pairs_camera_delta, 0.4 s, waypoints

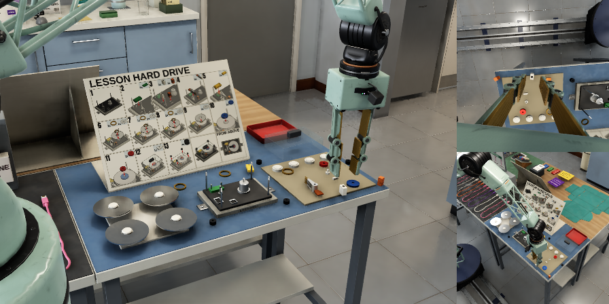R 293 32 1255, -3 90 43, -97 8 -23, 41. Base. Camera 665, 0 -90 -44

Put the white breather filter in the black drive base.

position x=+1 y=+8 z=+5 rotation rx=+0.5 ry=+0.5 rz=-1.2 | base forward=+0 left=+0 turn_left=+0.0
